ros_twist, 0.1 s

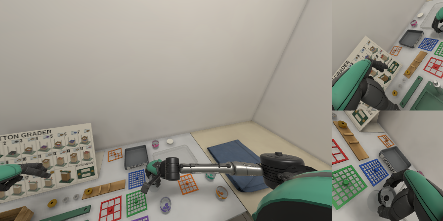R 412 -108 55, 0 1 -100, 95 30 0, 44, tips 15 16 124, 24 74 126, 6 76 125, -10 43 56, -22 42 51. L 403 270 251, 1 0 -100, -87 49 -1, 96, tips 15 12 123, 24 -105 124, 6 -106 125, -10 -40 66, -22 -39 60. Base. Camera 105 -35 617, 80 -35 -48, -39 -92 2

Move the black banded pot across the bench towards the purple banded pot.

right_twist: {linear: {x: 0.000, y: 0.000, z: 0.000}, angular: {x: 0.00, y: 0.00, z: 0.00}}
right_gripper: {position: 0.047}
right_thumb: {thumb_x: 0.000, thumb_y: -0.011, thumb_z: 0.001}
right_index: {index_x: 0.001, index_y: 0.018, index_z: 0.001}
right_middle: {middle_x: 0.000, middle_y: 0.011, middle_z: 0.000}
right_ring: {ring_x: 0.000, ring_y: 0.000, ring_z: 0.000}
right_little: {little_x: 0.000, little_y: 0.000, little_z: 0.000}
left_twist: {linear: {x: 0.000, y: 0.000, z: 0.000}, angular: {x: 0.00, y: 0.00, z: 0.00}}
left_gripper: {position: 0.096}
left_thumb: {thumb_x: 0.000, thumb_y: 0.000, thumb_z: 0.000}
left_index: {index_x: 0.000, index_y: 0.000, index_z: 0.000}
left_middle: {middle_x: 0.000, middle_y: 0.000, middle_z: 0.000}
left_ring: {ring_x: 0.000, ring_y: 0.000, ring_z: 0.000}
left_little: {little_x: 0.000, little_y: 0.000, little_z: 0.000}
cmd_vel: {linear: {x: 0.000, y: 0.000}, angular: {z: 0.00}}
